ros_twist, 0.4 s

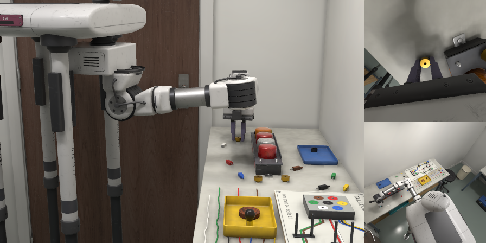R 519 399 876, 1 -1 -100, 100 3 1, 24. Base. Camera 906 -1405 1389, -31 92 -24, 95 32 0

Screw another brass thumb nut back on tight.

twist: {linear: {x: 0.010, y: 0.000, z: 0.111}, angular: {x: 0.00, y: 0.00, z: 0.53}}
gripper: {position: 0.000}
cmd_vel: {linear: {x: 0.000, y: 0.000}, angular: {z: 0.000}}
